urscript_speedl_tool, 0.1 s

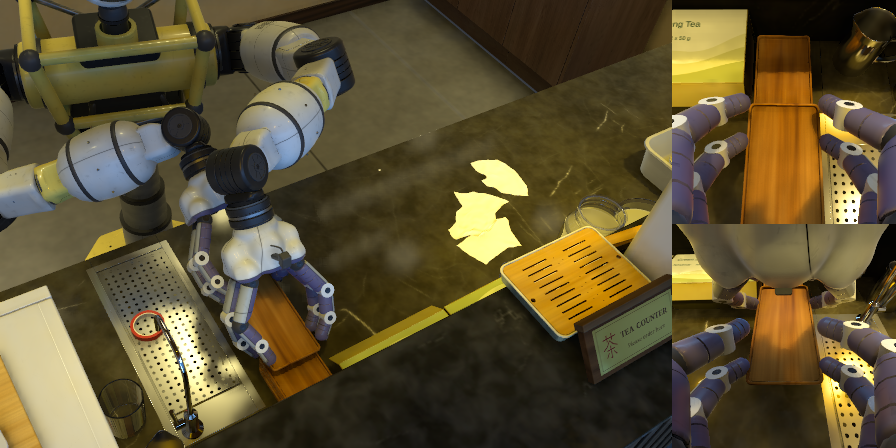R -74 1171 899, 46 50 -74, -85 0 -53, 85, tips 29 -56 234, 29 55 234, -29 62 235, -29 -62 235. L 4 1180 771, 32 80 -51, -85 0 -52, 86, tips 29 56 234, 29 -56 235, -29 -62 235, -29 62 235. Camera 2255, 6 74 67, 100 -8 0

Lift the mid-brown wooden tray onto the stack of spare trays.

speedl(in_tool([0.015, -0.002, 0.118, 0.00, 0.00, 0.00]), a=5) # right
rq_move(147) # right
set_thumb([0.000, 0.000, 0.000]) # right
set_index([0.000, 0.000, 0.000]) # right
set_middle([0.000, 0.000, 0.000]) # right
set_ring([0.000, 0.000, 0.000]) # right
speedl(in_tool([0.063, -0.006, 0.098, 0.02, -0.02, -0.03]), a=5) # left
rq_move(146) # left
set_thumb([0.000, 0.000, 0.000]) # left
set_index([0.000, 0.000, 0.000]) # left
set_middle([0.000, 0.000, 0.000]) # left
set_ring([0.000, -0.010, -0.010]) # left
